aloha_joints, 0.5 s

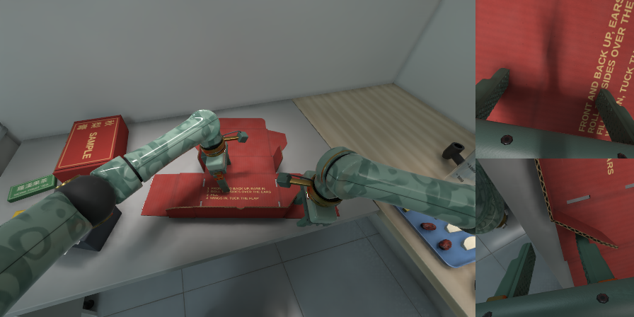R joints 60 47 -73 124 89 -103 15, 398 -162 61, 15 11 -98, 99 -2 15, 47. L joints 63 9 -61 62 91 -99 -17, 554 35 17, 0 -23 -97, -100 1 0, 100. Torso joints 333. Base. Head 0 48. Camera 145 -1 548, 67 0 -74, 0 -100 0
[1.104, 0.159, -1.067, 1.079, 1.583, -1.730, -0.303, 0.90, 1.041, 0.823, -1.273, 2.163, 1.555, -1.796, 0.255, 0.43, 0.333, 0.000, 0.000, 0.000, -0.001, 0.837]

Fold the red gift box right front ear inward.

[1.096, 0.151, -1.068, 1.061, 1.574, -1.714, -0.318, 0.91, 1.071, 0.633, -1.256, 1.943, 1.689, -1.738, 0.175, 0.52, 0.332, 0.000, 0.000, 0.000, 0.000, 0.837]
